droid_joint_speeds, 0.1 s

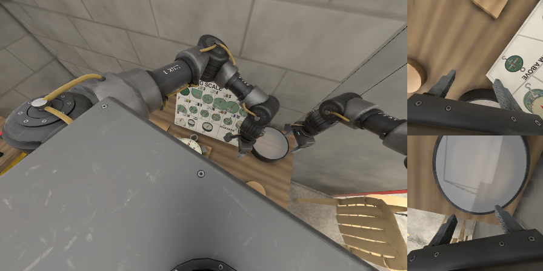R joints 83 14 -114 69 -64 3 19, 585 -172 88, -1 0 -100, 79 62 0, 80. L joints 80 2 -111 99 -71 -13 126, 414 30 90, 0 0 -100, 86 50 0, 80. Torso joints 897. Base. Head 34 63. Camera 102 35 725, 37 26 -89, 56 -83 0

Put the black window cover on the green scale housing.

[-0.08, -0.30, -0.21, -0.77, 0.08, 0.31, -0.47, 0.27, -0.02, -0.25, -0.06, -0.58, 0.10, 0.26, 0.36, 0.27, 0.017, 0.000, 0.000, 0.00, 0.00, 0.00]
